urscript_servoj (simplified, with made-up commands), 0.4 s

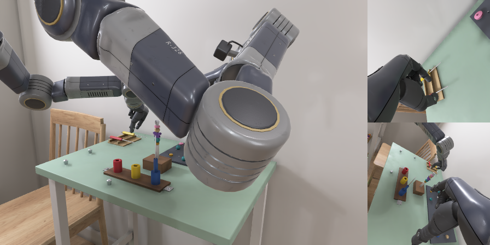R joints 93 62 -72 105 107 -90 -59, 359 -301 243, 6 16 -99, 34 92 17, 72, tips 15 -12 123, 15 106 124, 6 44 74, -10 40 67, -21 39 59. L joints 11 49 -69 71 -1 -89 53, 587 114 88, 0 40 -92, -99 -15 -7, 15, tips 15 -26 124, 15 -68 126, 6 -43 74, -10 -40 66, -21 -39 60. Torso joints 633. Base. Camera -215 -558 391, 84 47 -26, 49 -87 2
right: servoj([1.6288, 1.0770, -1.2574, 1.8293, 1.8733, -1.5751, -1.0294])
right: rq_move(64)
right: set_thumb([0.015, -0.012, 0.123])
right: set_index([0.015, 0.106, 0.124])
right: set_middle([0.006, 0.044, 0.074])
right: set_ring([-0.010, 0.040, 0.067])
right: set_little([-0.021, 0.039, 0.059])
left: servoj([0.1948, 0.8531, -1.2093, 1.2433, -0.0248, -1.5447, 0.9170])
left: rq_move(215)
left: set_thumb([0.015, -0.026, 0.124])
left: set_index([0.015, -0.068, 0.126])
left: set_middle([0.006, -0.043, 0.074])
left: set_ring([-0.010, -0.040, 0.066])
left: set_little([-0.021, -0.039, 0.060])
set_torso([0.633])
set_base([0.000, 0.000, 0.0000])

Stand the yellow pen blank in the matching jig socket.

right: servoj([1.6300, 1.0762, -1.2578, 1.8295, 1.8735, -1.5758, -1.0304])
right: set_middle([0.006, 0.043, 0.075])
right: set_little([-0.021, 0.039, 0.060])
left: servoj([0.1189, 0.9734, -1.2681, 0.8036, -0.0325, -1.3027, 0.6980])
left: rq_move(216)
left: set_thumb([0.015, -0.025, 0.124])
left: set_index([0.015, -0.067, 0.125])
left: set_middle([0.006, -0.044, 0.075])
